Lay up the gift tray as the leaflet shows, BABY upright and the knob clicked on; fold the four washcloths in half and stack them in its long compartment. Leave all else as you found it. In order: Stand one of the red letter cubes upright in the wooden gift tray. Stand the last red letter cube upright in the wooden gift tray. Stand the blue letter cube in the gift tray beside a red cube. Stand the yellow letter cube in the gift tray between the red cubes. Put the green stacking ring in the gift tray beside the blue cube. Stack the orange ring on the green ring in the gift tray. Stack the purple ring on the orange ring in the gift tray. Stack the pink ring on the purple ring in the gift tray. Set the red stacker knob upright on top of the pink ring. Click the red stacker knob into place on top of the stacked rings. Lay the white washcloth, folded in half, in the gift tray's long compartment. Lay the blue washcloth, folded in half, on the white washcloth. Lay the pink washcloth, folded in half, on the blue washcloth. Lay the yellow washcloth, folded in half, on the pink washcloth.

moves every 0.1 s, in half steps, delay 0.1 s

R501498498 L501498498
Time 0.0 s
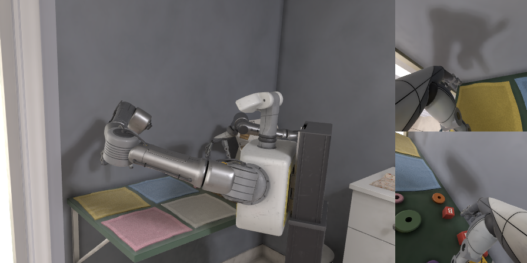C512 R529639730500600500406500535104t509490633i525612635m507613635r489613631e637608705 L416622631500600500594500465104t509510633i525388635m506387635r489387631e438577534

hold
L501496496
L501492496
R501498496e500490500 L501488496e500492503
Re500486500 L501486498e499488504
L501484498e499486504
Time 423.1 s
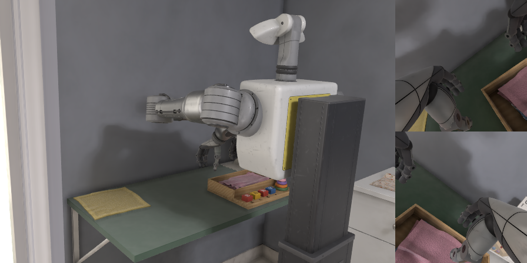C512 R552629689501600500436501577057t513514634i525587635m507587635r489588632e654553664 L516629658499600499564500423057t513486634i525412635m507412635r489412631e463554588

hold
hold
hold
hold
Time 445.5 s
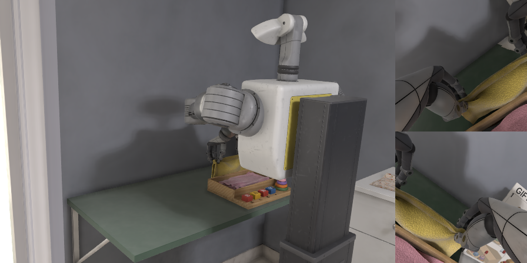C512 R560634723500600499436501577002t518545633i525563635m506563635r488558632e648543668 L525634693501600499563499423004t518456632i525437635m507434634r489440632e497557601

Rt501516493 Lt501485494
Rt501516494m500494498 L500498496t501485494
Rt501516494 Lt501485494
Rt501516494 Lt501485494
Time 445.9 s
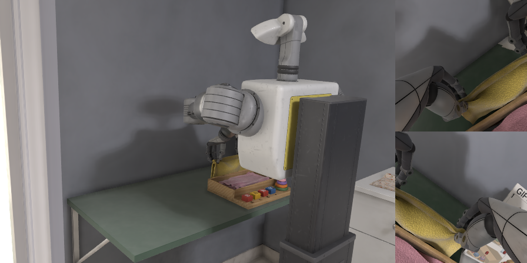C512 R560634723500600499436501577002t518545633i525563635m506563635r488558632e648543668 L524634693501600499563499423004t518456632i525437635m507434634r489440632e496557601

R499498497t501517493 Lt501485494
Rt501517493 Lt501485494
Rt501517493m500494497 Lt501485494
R500498496t501517493 Lt501485494
R504498493t501517493 L502498492t501485494
R507498488502500501500t501517493 L507498488t501485494
R512498481t501517493 L512498481502500501500t501485494
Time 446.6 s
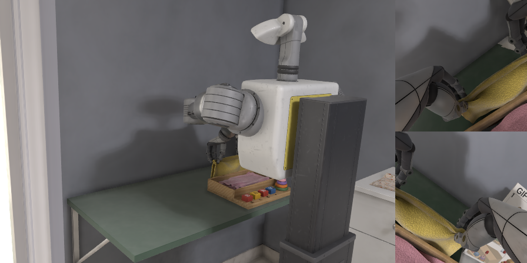C512 R560634722500600499436501577002t518545633i525563635m507563635r488558632e648543668 L525634693501600499563499423004t518456632i525437635m507434634r489440632e496557601

R516500477t501517493 L516498477t501485494
R520500475502500501500t501517493 L519500472502500501500t501485494
R522502471t501517493 L523500470t501485494
R524502468503500502500t501517493 L524502468501500503500t501485494
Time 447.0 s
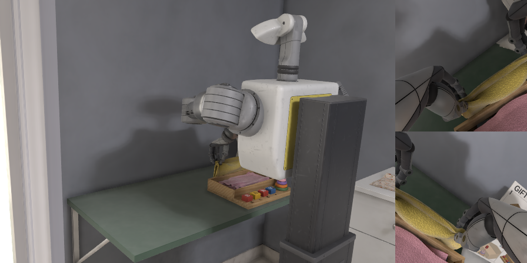C512 R564634718500600500436500577002t518545633i525563635m507563635r488558632e652543666 L528634688500600501563501423004t518456632i525437635m507434634r489440632e494557600

R524504468t501517493 L523504470502500504500t501485494
R524506468502500504500t501517493 L523506470t501485494
R523508470t501517493 L523506470502500501500t501485494
R525510471503500502500t501517493 L523510470503500502500t501485494
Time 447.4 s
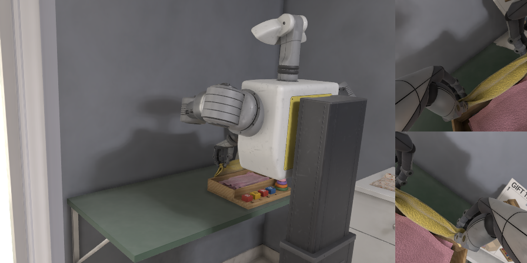C512 R568635713498600502437497577002t518545633i525563635m507563635r488558632e657543663 L533635683498600502563503423004t518456632i525436635m507434634r489440632e494556600

R523512470503500502500t501517493 L523512470503500502500t501485494
R522514469503500502500t501517493 L523512470502500504500t501486494
R522514471504500505500t501517493 L522514469502500504500t501486494
R522516471504498505500t501517493 L522516471505500503500t501486494
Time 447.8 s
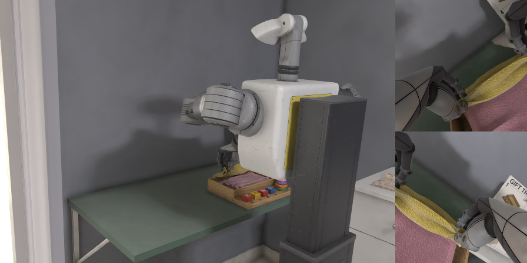C512 R573638707496600504437494577002t518545633i525563635m507563635r488558632e662544659 L538638677496600505563506423004t518455632i525436635m507434634r489440632e494557600

R522518471504498505500t501517493 L521516473505500503500t501486494e513520498
R519520472505500503500t501517493 L521518473502500504500t501486494e515524498
R518522474505500503500t501517493 L518520474502500504500t501486494e513532494
R516522477502500504500t501516493 L517520475504500505500t501486494e512538491
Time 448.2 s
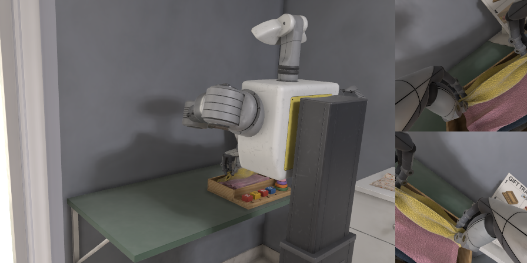C512 R577642703494600507437490577002t518545633i525563636m507563635r488558632e667546656 L542642673494600507563509423004t518455632i525436635m507434634r489440632e496560600

R517520480502500504500t501516493 L516520477505500503500t501486494
R513518482503500502500t501516493e507516493 L513520482505500503500t501486494
R511516486503500502500t501516493 L508516486t501486494
R506510490503500502500t501516493 L506510490502500501500t501486494
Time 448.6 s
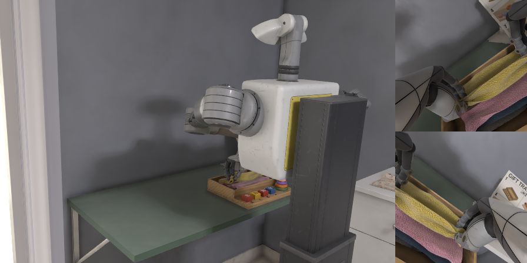C512 R580647699491599510437487576002t518545633i525563636m507563635r488558632e669550653 L545647669491599510563514423004t518455632i525436635m507434634r489440632e497566599

R505506491t501516493 L504506490502500501500t501486494
R500502496t501516493 Lt501486494
R500500496t501516493 L500500496t501486494
Rt501516493 Lt501486494
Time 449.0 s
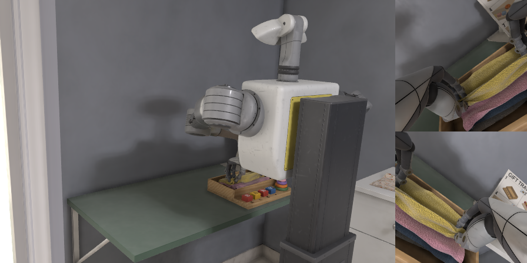C512 R581649698491599511437485576002t518545633i525563635m507563635r488558632e670551652 L546648668491599511563515424004t518455632i525436635m507434634r489440632e498567598

Rt501516493 Lt501486494
Rt501516493 Lt501486494
Rt501516494 Lt501486495
Rt500509497i498491497m500496499r500502500 L500498496t500492498i498508498m499504499r499499500
R500500496t499499500i499497499m500499500r500505500 L500500496t499503501i499501500m499501500r499495500
Rt498489501i500504500m500505500r500509499 L503500495t498511502i500496500m500498501r500492500
R503498495498500499500t499493502i500501500m500501500r500505500 L503498495497500498500t498509502i500498500m500500501r500495500
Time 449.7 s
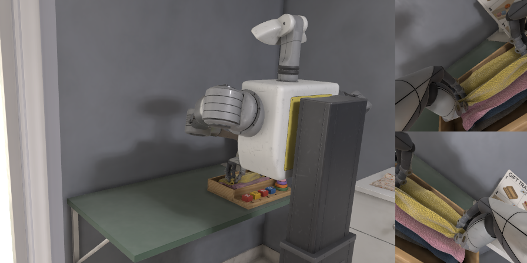C512 R581649697491599511437486576004t517543633i525563636m507563635r488561632e670551652 L546649668491599511563514424007t517458633i525436635m506434635r488437632e499567598

R504496493497500498500t498491501i500505500m500504500r500506500 L504496493t498511501i500494500m500496500r500495500
R504494493495500497500t499497501i500502500m500501500r500503500 L502496492498500496500t499504500i500498500m500499500r500499500
R502494492496500495500t499495500i500505500m500505500r500506500 L502496492498500496500t499504500i500496500m500496500r500496500
R504494493498500496500t500500499i500501500m500501500r500501500 L502494492495500497500t500500499i500499500m500499500r500499500
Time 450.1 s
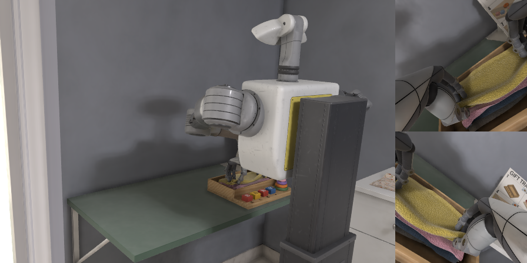C512 R582648697492599508437489577018t516533635i525567635m507567635r488568631e670550652 L547649667493599509563512423021t515468634i525431635m506432635r489431632e498567598

R504496493498500496500t500497500i500503500m500504500r500503500 L504494493495500497500t499503500i500496500m500496500r500495500
R505496491497500498500t500499500i500501500m500501500r500501500 L504496493t500501500i500499500m500499500r500498500
R504494493495500497500t499496500i500504500m500504500r500504500 L502496492498500496500t499504500i500496500m500495500r500495500
R504494493t500499500i500501500m500501500r500502500 L502496492496500495500t500502500i500498500m500498500r500499500
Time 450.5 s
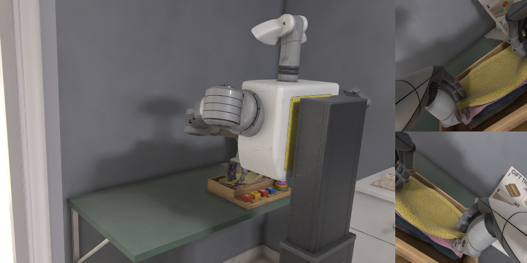C512 R583648695494600506437492577023t515531634i525570635m507570635r488571631e670548653 L548648666494600506563508423026t515470634i525428635m507428636r488427632e498567598

R501494494498500496500t499496500i500504500m500504500r500504500 L502494492t499505500i500495500m500495500r500496500
R502496492496500495500t500499500i500501500m500501500r500501500 L504496493497500498500t500501500i500499500m500499500r500499500
R503494495t499496500i500505500m500504500r500504500 L503494495495500497500t499504500i500496500m500496500r500496500
R503492495497500498500t499493500i500507500m500507500r500506500 L503494495t499506500i500494500m500495500r500494500
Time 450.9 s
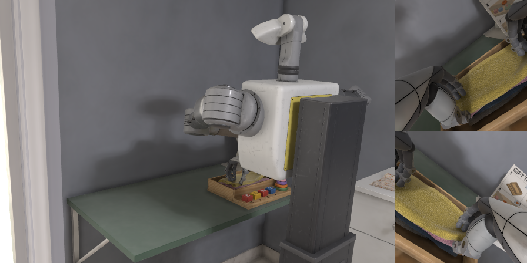C512 R584648695497600503437495577029t515528634i525573635m507574635r488574631e669546653 L548647665497600504563505423033t515474634i525424635m507424636r488424632e497567598

Rt499492500i500507500m500507500r500507500 Lm500495500
Li500497500
Ri500502500 Lt500501500
hold
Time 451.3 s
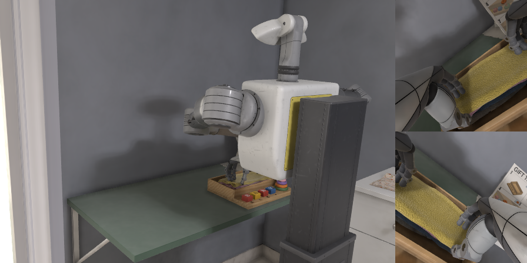C512 R584647694498600502436497577044t514520634i525581635m507581635r488581631e669544654 L549647664498600502563503423044t514480634i525419635m507419636r488418632e497567598

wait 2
R499486497 L499484497
R498470496499500497500 L498470496498500499500
R493452496 L491452495
R490440494498500499500 L486440492499500497500
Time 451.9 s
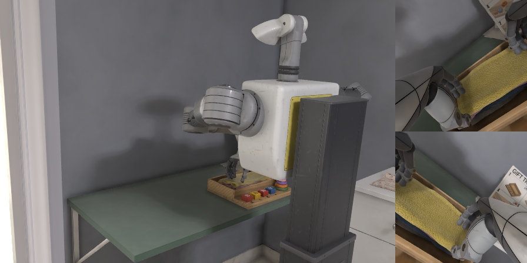C512 R584643694499600501436498577044t514520634i525581635m507581635r488581631e669542654 L549643664498600501563502423044t514480634i525419635m507419636r488418632e496565599

R482424491498500499500 L473426486499498497500e462466500
R473416486t500499500i500501500m500501500r500501500 L465418481497498498500t500501500i500499500m500498500r500499499
R461422479498498499500t499496500i500504500m500505500r500505500 L450424471t499505500i500495500m500495500r500495499
R454436472t499493500i500508500m500508500r500508500 L440436461t499508500i500492500m500492500r500492500
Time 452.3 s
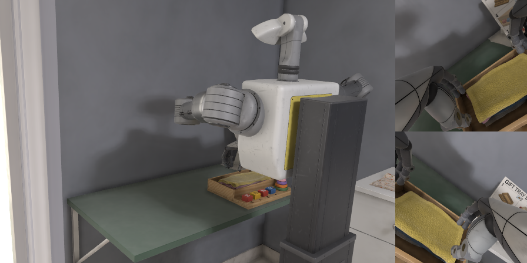C512 R580628692499600501437499577045t513520634i525582635m507581635r488582631e669532653 L543628661500600501564501423045t514480634i525418635m507418636r488418631e487557598

R448452463t498490500i500510500m500510500r500510500 L432452451498500499500t498510500i500490500m500490500r500490500
R441466454499500497500t498489500i500511500m500511500r500511500 L429464444t498511500i500489500m500489500r500489500e421482468
R437474450t498489500i500511500m500511500r500511500 L425474438t498511500i500489500m500489500r500489500
R436478447t498489500i500511500m500511500r500511500e466528533 L425482435t498511500i500489500m500489500r500489500
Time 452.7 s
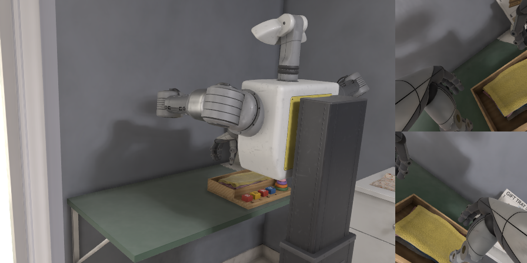C512 R568620685500600500436500577069t512508634i525594636m507594636r488594631e666531655 L529619652500600501564500423070t512492634i525406635m507406636r488405631e471550594

R437482445t498489499i500511500m500511500r500511500 L425486435t498511500i500489500m500489500r500489500
R437484445t498489499i500508500m500511500r501511500 L426486433t498511500i500489500m500489500r500490500
R437486445t499490499i499506500m500510500r501509500 L426488433t499509499i500491500m500490500r500491500
R439488446i500506499r500506500e442536537 L429490436e434490443
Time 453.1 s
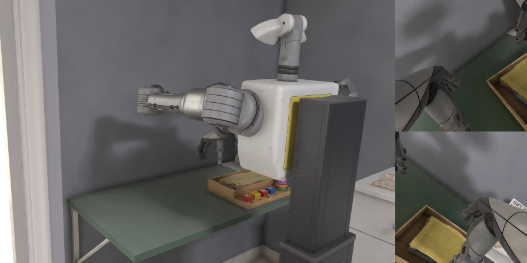C512 R556616674500600500436500577097t509494634i525607636m507608636r489609632e658538662 L514616639500600501564500423099t509506634i525390636m507392636r488391631e455546584

R450494455500498500500e435486537 L446494450e451496454
R468494471e432430534 L466496467
R484494483i500501500e440412524 L478496479
R489494487e447424517 L481496481
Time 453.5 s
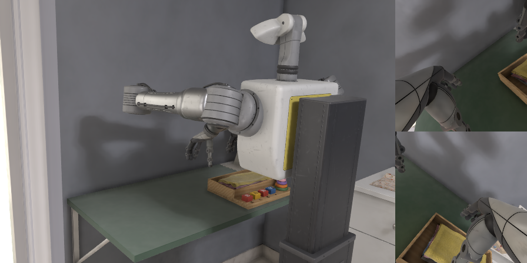C512 R547615667500600500436500576104t509490633i525612635m507612636r488613632e646537669 L504615631500600500564500423104t509510633i525389635m507387636r488387631e444544574

R486496484e446438516 L482496480
R483496482498500499500e447452514 L480498479
R481496481e446458511 L476496478
R468494468e413442515 L461494464
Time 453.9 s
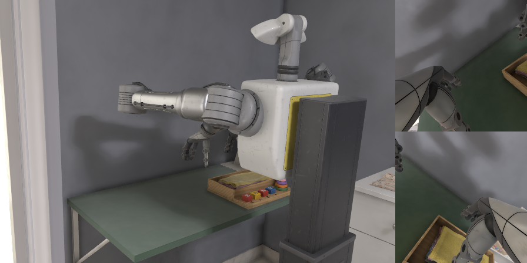C512 R544615664500600499436500576104t509490633i525612635m507612636r488613632e635524673 L500615627500600500564500423104t509510633i525389635m507387636r488387631e441544571

R451492454e365416513 L441492447
R438488443e336408503 L428492434
R437490442e339422490 L424494432
R438490443e356446482 L427492432498498499500
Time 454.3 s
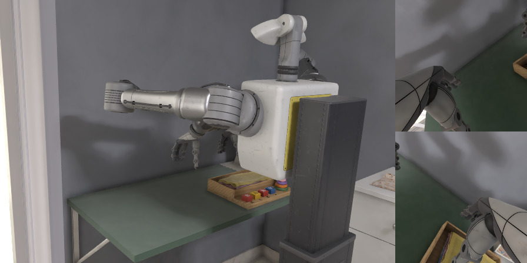C512 R535614657500600499436500576104t509490633i525612635m507612636r488613632e612509675 L490613619500600500564500423104t509510633i525389635m507387636r488387631e432541558

R440492445e376470480 L430492434
R442494446e405500486 L434494436
R445494448e434526497 L438494441
R453496455e453536504 L444494449
